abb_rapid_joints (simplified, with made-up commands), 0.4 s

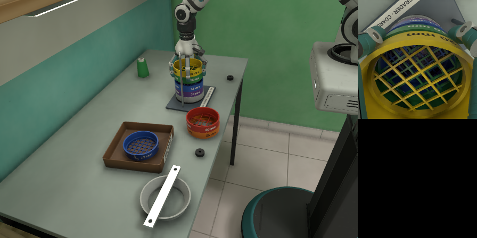R joints 10 42 93 0 45 -9, 633 -104 143, 0 0 -100, 100 -3 0, 121, tips 0 -71 147, 66 -22 147, 41 54 147, -40 54 147, -65 -22 147. Torso joints 866. Camera 317 869 671, 29 -74 -61, -95 -32 -6
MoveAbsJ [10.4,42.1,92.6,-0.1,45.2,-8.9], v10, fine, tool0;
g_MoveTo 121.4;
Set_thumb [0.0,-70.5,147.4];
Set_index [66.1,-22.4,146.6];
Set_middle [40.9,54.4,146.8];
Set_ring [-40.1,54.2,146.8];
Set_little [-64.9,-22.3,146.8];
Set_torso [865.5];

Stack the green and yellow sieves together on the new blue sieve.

MoveAbsJ [10.4,43.2,92.5,-0.1,44.1,-8.9], v30, fine, tool0;
g_MoveTo 106.9;
Set_thumb [0.0,-43.3,146.2];
Set_index [22.0,-9.8,139.7];
Set_middle [16.4,19.0,139.8];
Set_ring [-15.0,20.5,139.8];
Set_little [-23.1,-8.1,139.8];
